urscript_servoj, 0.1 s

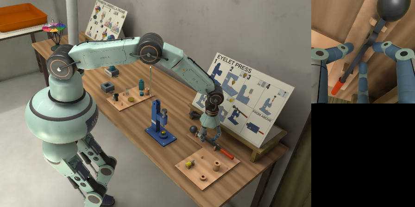R joints -4 64 61 0 49 -44, 622 52 764, -1 0 -100, 66 75 -1, 40, tips 0 -28 147, 24 14 147, -25 14 147. Torso joints 288. Camera 536 -975 1689, -13 80 -59, 98 17 1
servoj([-0.0779, 1.1237, 1.0571, -0.0079, 0.8523, -0.7694])
rq_move(182)
set_thumb([0.000, -0.028, 0.147])
set_index([0.024, 0.014, 0.147])
set_middle([-0.025, 0.014, 0.147])
set_torso([0.288])

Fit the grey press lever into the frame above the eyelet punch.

servoj([-0.0782, 1.1305, 1.0540, -0.0079, 0.8470, -0.7685])
set_index([0.025, 0.015, 0.147])
